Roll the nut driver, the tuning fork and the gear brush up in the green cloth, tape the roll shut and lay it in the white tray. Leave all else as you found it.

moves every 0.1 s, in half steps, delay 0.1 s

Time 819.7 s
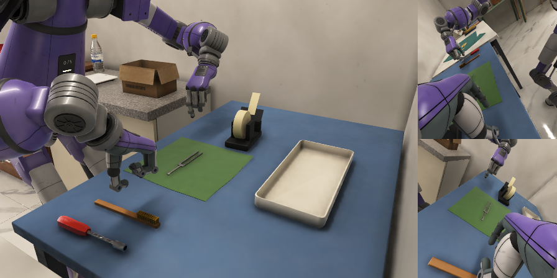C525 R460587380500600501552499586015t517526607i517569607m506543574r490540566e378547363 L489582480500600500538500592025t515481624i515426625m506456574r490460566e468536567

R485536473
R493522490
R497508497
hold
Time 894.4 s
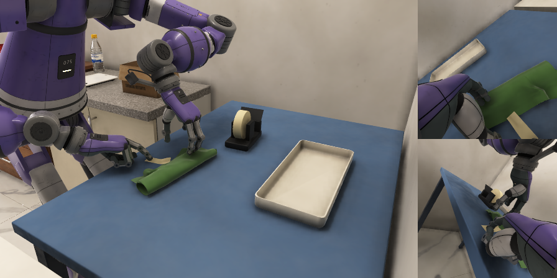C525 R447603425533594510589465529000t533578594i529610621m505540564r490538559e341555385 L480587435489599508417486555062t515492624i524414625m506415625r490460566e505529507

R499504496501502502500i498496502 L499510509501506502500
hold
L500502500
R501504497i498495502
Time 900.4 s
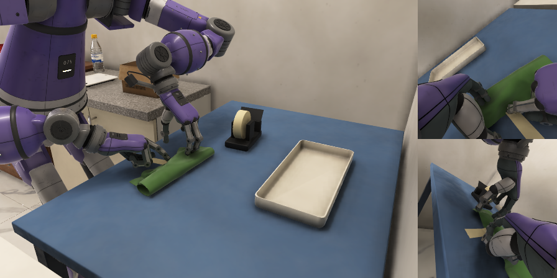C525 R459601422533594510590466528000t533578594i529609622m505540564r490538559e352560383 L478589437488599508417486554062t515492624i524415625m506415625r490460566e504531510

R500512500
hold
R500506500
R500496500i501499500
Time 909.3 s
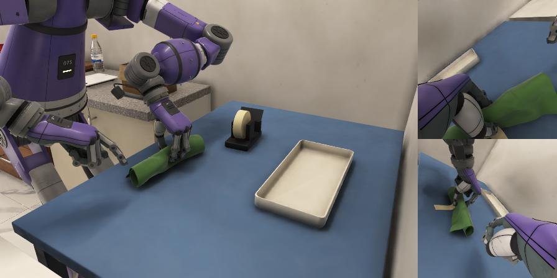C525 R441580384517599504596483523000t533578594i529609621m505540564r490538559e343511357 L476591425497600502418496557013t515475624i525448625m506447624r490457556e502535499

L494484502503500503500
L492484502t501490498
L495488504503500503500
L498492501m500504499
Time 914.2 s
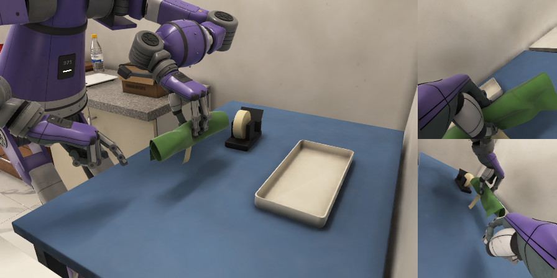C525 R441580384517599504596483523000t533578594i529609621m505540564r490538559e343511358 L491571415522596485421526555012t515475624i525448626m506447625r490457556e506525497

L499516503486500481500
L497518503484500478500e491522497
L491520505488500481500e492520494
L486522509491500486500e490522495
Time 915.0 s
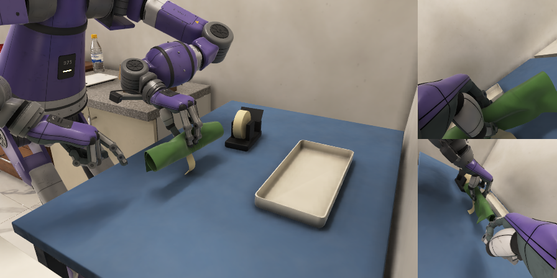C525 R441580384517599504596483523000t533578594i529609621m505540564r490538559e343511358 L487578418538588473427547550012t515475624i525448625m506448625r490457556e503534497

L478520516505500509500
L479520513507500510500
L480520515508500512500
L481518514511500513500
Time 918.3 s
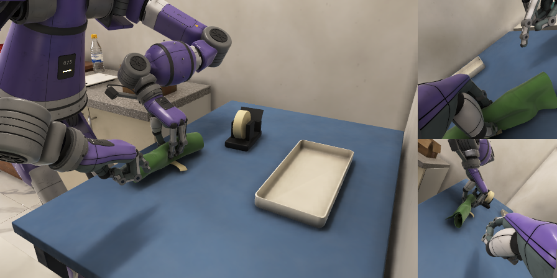C525 R462582371516597517563477574000t533578594i529610621m505540564r490538559e370540358 L475590426508599494418510557012t515475624i525448625m506447625r490457556e501537499

R542504474499462496500
R530502482499474498500
R513502489498486501500
R504502494
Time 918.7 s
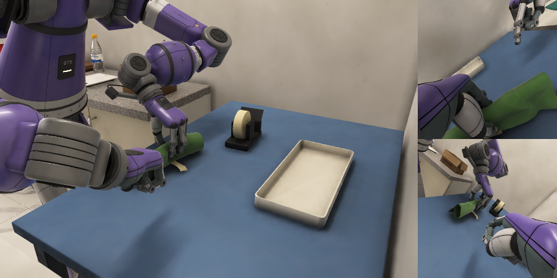C525 R472582366514596522537474589000t533578594i529610621m505540564r490538559e393541360 L476590426508599494418510557012t515475624i525448625m506447625r490457556e501537499

hold
hold
hold
L499502503
L495506504
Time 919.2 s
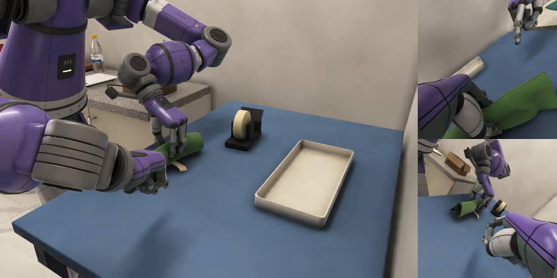C525 R472583365513597522535475590000t533578594i529610621m505540564r490538559e394541360 L475590426508599494418510557012t515475624i525448625m506447625r490457556e501537499

L491508505
L491506505
L493506504503500501500
L493506504503500503500
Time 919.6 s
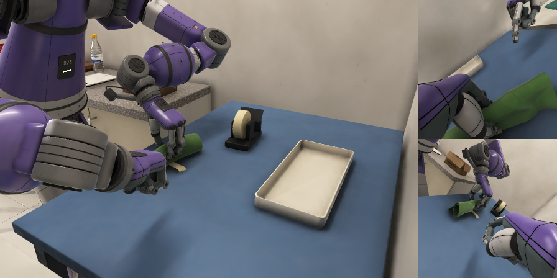C525 R472583365513597522535475590000t533578594i529610621m505540564r490538559e394541360 L474591427508599494418510557012t515475624i525448625m506447625r490457556e501538500

L491504505
L491504505501500504500e501498497
L491506505504500505500
L493506504504500507500
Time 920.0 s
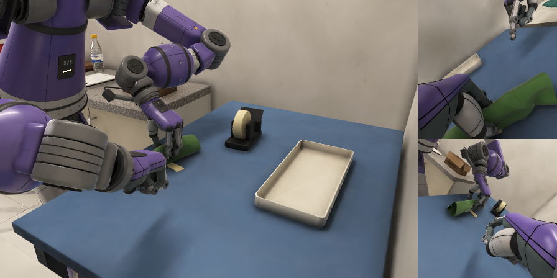C525 R472583365513597522535475590000t533578594i529610621m505540564r490538559e394541360 L472592428505600496418507557012t515475624i525448625m506447625r490457556e501539499

L495504504505500509500
L497504503507500508500
L498506501
L500506500
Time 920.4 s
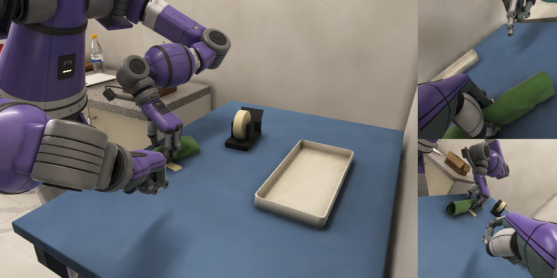C525 R472583365513597522535475590000t533578594i529610621m505540564r490538559e394541360 L471594429500600500418500557012t515475624i525448625m506447625r490457556e501539499

L500506500
L500508500
L500510500
L500498500
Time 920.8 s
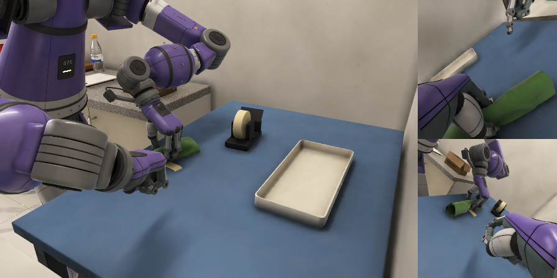C525 R472583365513597522535475590000t533578594i529610621m505540564r490538559e394541360 L471594429500600500418500557012t515475624i525448625m506448625r490457556e500539500

L499498503
hold
hold
hold
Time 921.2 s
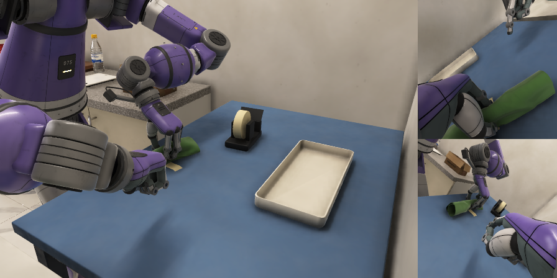C525 R472583365513597522535475590000t533578594i529610621m505540564r490538559e394541360 L471594429500600500418500557012t515475624i525448625m506448625r490457556e500539500

hold
L500502500
Lt501495499i499498500m500496500r500501502
Lt500504500i501484501m500483501r500502506
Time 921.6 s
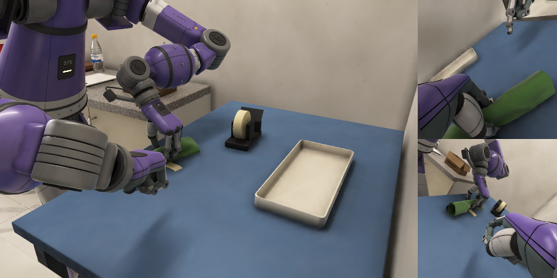C525 R472583365513597522535475590000t533578594i529610621m505540564r490538559e394541360 L471594429500600500418500557012t515475624i525448625m506448625r490457556e500539500

Lt500510500i500478500m500478500r500501507
Lt500512501i500477500m500481500r500500507
Li498485499m500487499r500501505
Lm500493500
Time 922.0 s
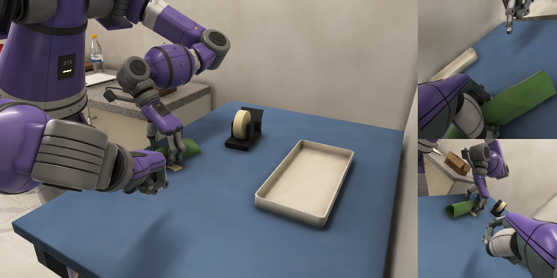C525 R472583365513597522535475590000t533578594i529610621m505540564r490538559e394541360 L471594429500600500418500557044t515484624i525425626m506425625r490459564e500539500

Lt500501500m500497500
hold
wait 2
L501500502497500499500
L501498502497500497500
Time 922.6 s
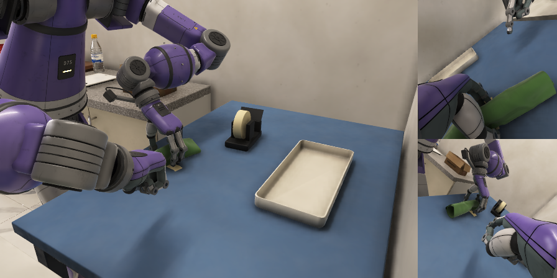C525 R472583365513597522535475590000t533578594i529610621m505540564r490538559e394541360 L471594429500600500418500557051t515486625i523420625m506421625r490460566e500539500

L500498500496500495500
L499498498496500493500
L500498500493500490500
L500496500491500486500
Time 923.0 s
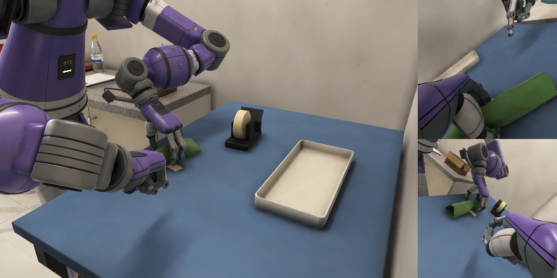C525 R472583365513597522535475590000t533578594i529610621m505540564r490538559e394541360 L471594429505600496418506557051t515486625i523420625m506421625r490460566e500540500

L502494499488500483500
L501492497488500481500
L504490499485500480500e495506491
L504490499484500478500e496504489
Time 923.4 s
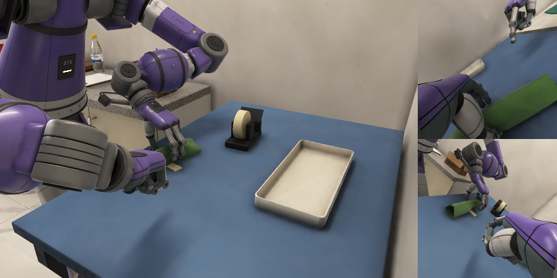C525 R472583365513597522535475590000t533578594i529610621m505540564r490538559e394541360 L472592428517598488420521556051t515486625i523420625m506421625r490460566e499542499

L505490496485500480500
L505490496488500481500
L506492498488500483500
L506494498492500488500
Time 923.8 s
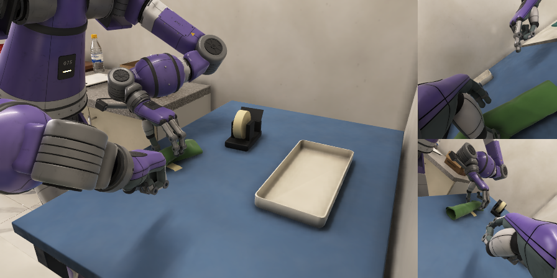C525 R472583365513597522535475590000t533578594i529610621m505540564r490538559e394541360 L474590427532592477424539553051t515486625i523420625m506421625r490460566e498543498

L503496497496500493500
hold
hold
hold
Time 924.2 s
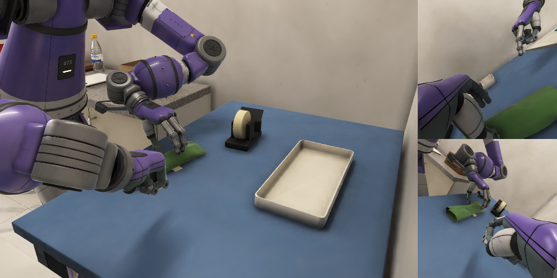C525 R472583365513597522535475590000t533578594i529610621m505540564r490538559e394541360 L474589427536590475426544551051t515486625i523420625m506421625r490460566e497544497

hold
hold
hold
hold
L501500502501500502500
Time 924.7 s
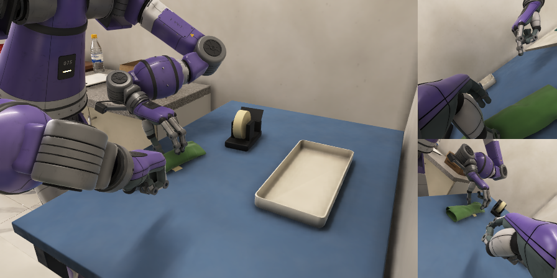C525 R472583365513597522535475590000t533578594i529610621m505540564r490538559e394541360 L474589427536590475426544551051t515486625i523420625m506421625r490460566e497544497

L496500506504500505500
L491500511507502510500
L487500517512504517500e509488514
L484500522515506520500e511484515
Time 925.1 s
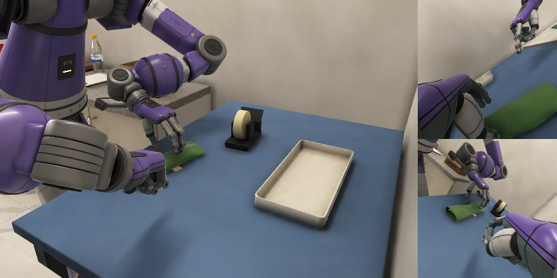C525 R472583365513597522535475590000t533578594i529610621m505540564r490538559e394541360 L473589429530593478425538554051t515486625i523420625m506421625r490460566e498543498

L484502522514506519500e509486516
L488504516511504515500
L492510509507502510500
L496516506
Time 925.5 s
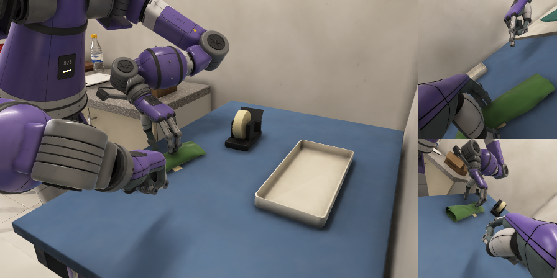C525 R472583365513597522535475590000t533578594i529610621m505540564r490538559e394541360 L469590433517598487423522560051t515486625i523420625m506421625r490460566e500541502

L499512503
L500504500501500502500
Li501500500
hold
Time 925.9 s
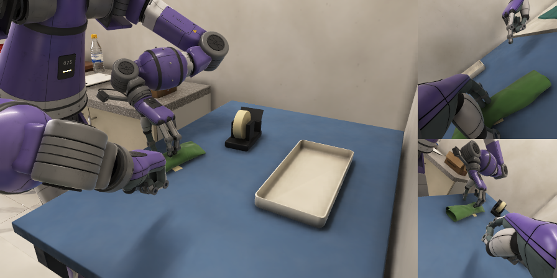C525 R472583365513597522535475590000t533578594i529610621m505540564r490538559e394541360 L469592433516598487422521560051t515486625i523420625m506421625r490460566e500541502

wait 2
L502504499
hold
L500502500i500501500
L504500499m500499501
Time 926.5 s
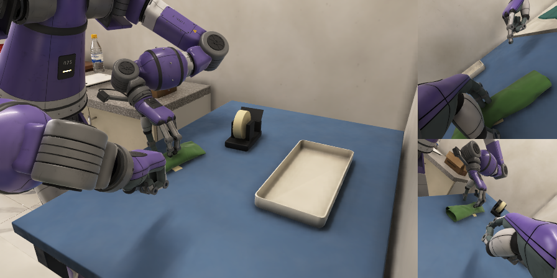C525 R472583365513597522535475590000t533578594i529610621m505540564r490538559e394541360 L469592433516598487422521560050t515486625i524421625m506421625r490460566e500541503

L508500493
L512500492
L512500492
L512500492
